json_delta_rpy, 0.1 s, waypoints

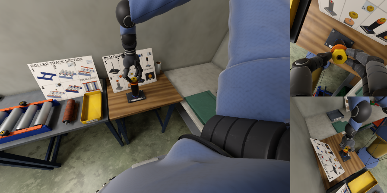R 648 -206 195, -1 0 -100, 32 -95 -1, 35, tips 0 -29 176, 15 28 178, -15 30 178. Camera 126 -41 626, 59 -29 -76, -44 -90 0

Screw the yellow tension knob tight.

{"arm": {"position": {"x": 1.6, "y": 1.0, "z": 0.3}, "rotation": {"roll": -0.6, "pitch": 0.0, "yaw": -45.5}, "grip": 0.14, "thumb": {"thumb_x": 0.0, "thumb_y": 10.9, "thumb_z": -3.1}, "index": {"index_x": 0.0, "index_y": -8.2, "index_z": -2.0}, "middle": {"middle_x": 0.0, "middle_y": -10.4, "middle_z": -2.1}}}
